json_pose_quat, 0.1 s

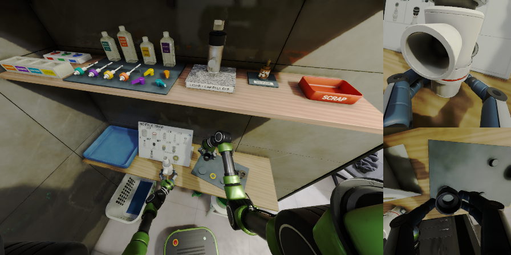R 552 -160 165, 0 0 -100, -41 -91 0, 40, tips 0 -28 144, 12 29 146, -12 30 146. L 539 116 27, 97 -3 -22, -3 -100 0, 50, tips 0 33 144, 12 -33 146, -12 -34 146. Base. Camera 112 -9 934, 68 -7 -73, -11 -99 0
{"right": {"position": [0.552, -0.160, 0.165], "rotation": [0.002, 0.977, -0.212, 0.001], "gripper": 0.040, "thumb": [0.000, -0.028, 0.144], "index": [0.012, 0.029, 0.146], "middle": [-0.012, 0.030, 0.146]}, "left": {"position": [0.539, 0.116, 0.027], "rotation": [0.011, 0.782, -0.014, 0.624], "gripper": 0.050, "thumb": [0.000, 0.033, 0.144], "index": [0.012, -0.033, 0.146], "middle": [-0.012, -0.034, 0.146]}, "base": [0.000, 0.000, 0.000]}

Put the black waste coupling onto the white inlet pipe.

{"right": {"position": [0.550, -0.094, 0.192], "rotation": [-0.002, 0.984, -0.178, 0.000], "gripper": 0.025, "thumb": [0.000, 0.000, 0.133], "index": [0.012, 0.005, 0.138], "middle": [-0.012, 0.003, 0.138]}, "left": {"position": [0.538, 0.116, 0.024], "rotation": [0.011, 0.783, -0.013, 0.622], "gripper": 0.035, "thumb": [0.000, 0.004, 0.136], "index": [0.012, -0.009, 0.140], "middle": [-0.012, -0.008, 0.139]}}
